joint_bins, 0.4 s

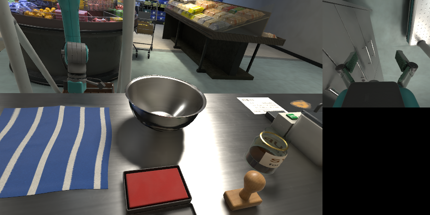R joints -10 -18 135 -5 -105 108, 619 35 738, 22 -5 -97, -96 16 -23, 96. Camera 1292 150 1213, -79 28 -54, 25 96 14

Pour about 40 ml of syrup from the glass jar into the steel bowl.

80 140 151 102 119 112 255
